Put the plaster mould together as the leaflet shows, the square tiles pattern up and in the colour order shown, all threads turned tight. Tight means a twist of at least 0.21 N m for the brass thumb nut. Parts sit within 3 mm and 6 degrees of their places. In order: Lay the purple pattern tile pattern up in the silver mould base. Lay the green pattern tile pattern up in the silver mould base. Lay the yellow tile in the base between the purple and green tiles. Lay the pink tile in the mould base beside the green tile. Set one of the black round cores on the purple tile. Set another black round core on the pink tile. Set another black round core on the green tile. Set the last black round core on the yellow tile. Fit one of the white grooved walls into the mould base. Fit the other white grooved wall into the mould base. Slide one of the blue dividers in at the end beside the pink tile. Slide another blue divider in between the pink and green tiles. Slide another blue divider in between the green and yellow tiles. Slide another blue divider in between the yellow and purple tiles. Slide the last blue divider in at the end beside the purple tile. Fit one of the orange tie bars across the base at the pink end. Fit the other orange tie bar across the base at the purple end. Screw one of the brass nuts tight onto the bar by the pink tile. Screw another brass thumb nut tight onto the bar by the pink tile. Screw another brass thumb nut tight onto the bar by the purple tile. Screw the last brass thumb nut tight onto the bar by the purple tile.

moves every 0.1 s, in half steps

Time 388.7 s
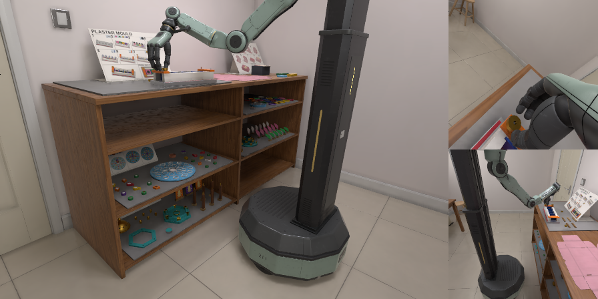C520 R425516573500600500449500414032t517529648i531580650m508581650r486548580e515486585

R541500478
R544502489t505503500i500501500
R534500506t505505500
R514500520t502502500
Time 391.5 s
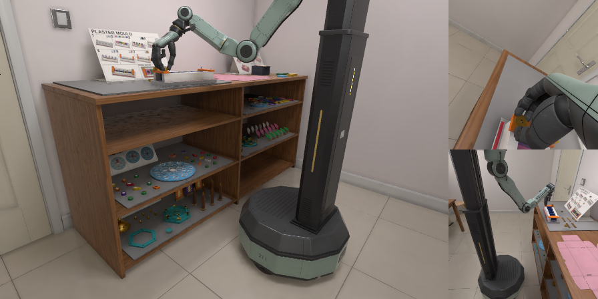C520 R429516574500600499415500447016t517539648i532573650m508575650r486550569e527497581

R499498502500534500500r500501498
R499498502501536498500r500502499
R500498500502536501500t509529489
R499498502502534501500
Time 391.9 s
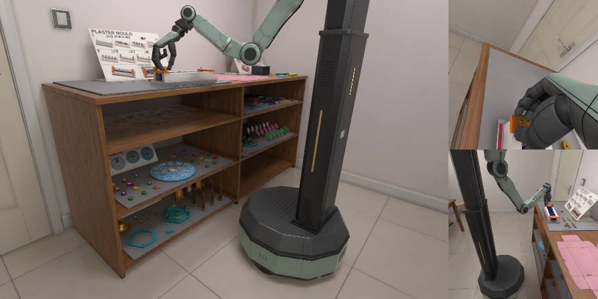C520 R429516574500600499404500471016t516539648i532573650m508575650r486552568e531500578

R499498502500534500500
R499500502500536500500
R499498502502536501500
R499498502502534501500t511529488i496486494
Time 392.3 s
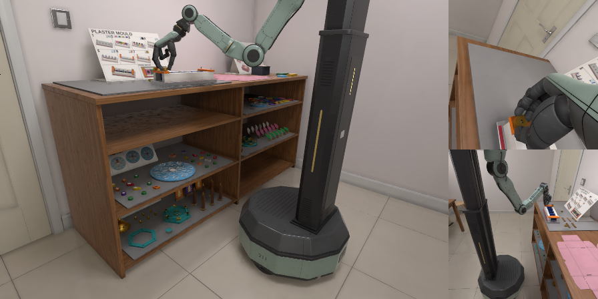C520 R429516574499600499400499497016t516539648i532573649m508575650r486552568e533501575

R499500502501534498500
R499498502501536498500
R499498502500536500500t513529488i497486495m499485493
R501498503500536500500
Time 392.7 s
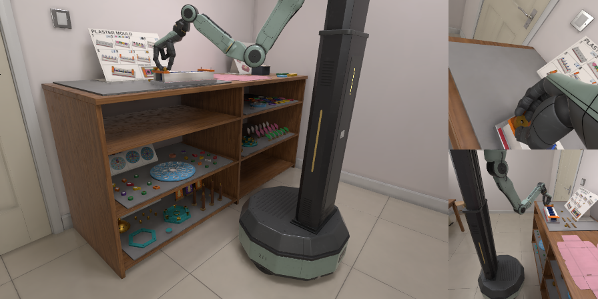C520 R429516573500600499402500522015t515539647i532572649m508575650r486552568e534502571

R501498503500536500500
R500498504503532499500
R500498504503520499500t515530488i496486495
hold
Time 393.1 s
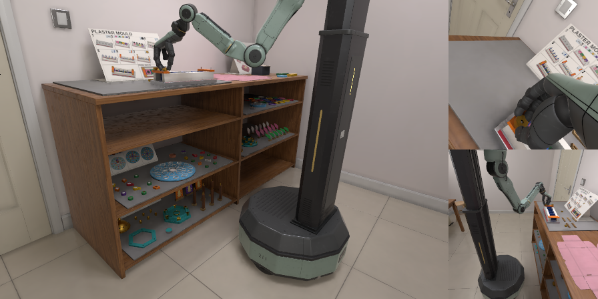C520 R428516573499600500408499539015t515539647i532572649m508575650r486552568e533501569

R500498504
Rt516530488
R501500503500500500500
Rt517530488
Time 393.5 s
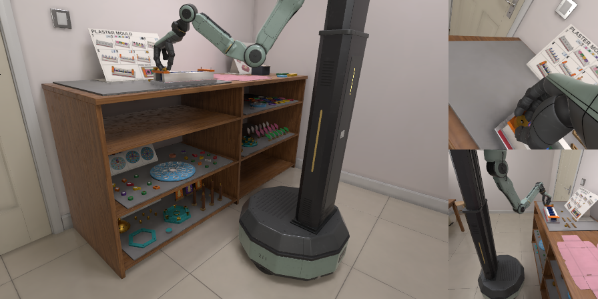C520 R428516573499600500407499538015t515539647i532572649m508575650r486552568e533501569

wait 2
Rt513523492i497489496m500488495
Rt505508498i499496499m500496499
Rt499500500i500501500m499500500
Rt500499500m499500500
Ri500501500m500501500
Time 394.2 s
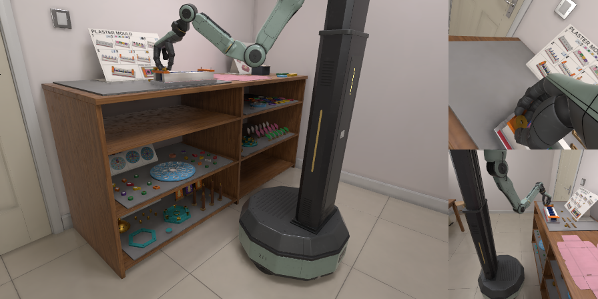C520 R428516574499600500408499539020t515536648i533574650m507576650r486552568e533501569

Rt501500500i500501500
Rt501498500i500502500m500503500
Rt502493500i499507500m500506500r500498503
Rt503492500i499509500m500506500r500499506
Rt503495501i498506500r500499506
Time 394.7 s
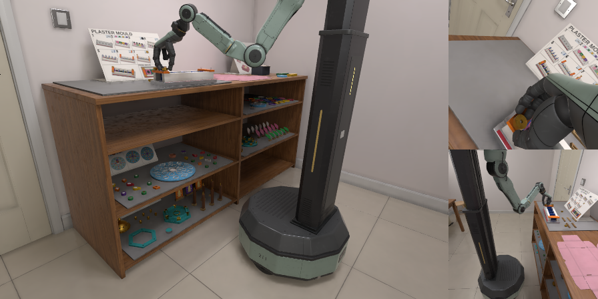C520 R429516574499600500408499539032t517530648i532581650m507582650r486550571e533501569

Ri499502500m501501500r500499506
Rr500498505
Rr500498505
R500498500
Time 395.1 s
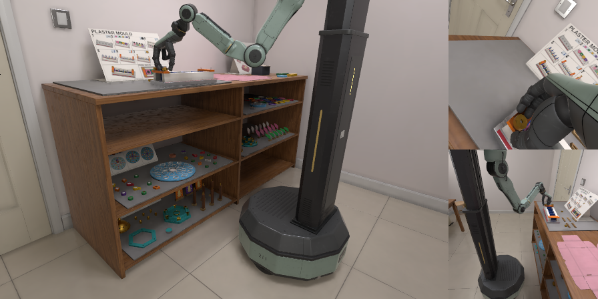C520 R429516574499600500408499539036t519529649i531584650m508583650r486548578e533501569

R499498502500502500500
R499498502
R500496500
R500488500
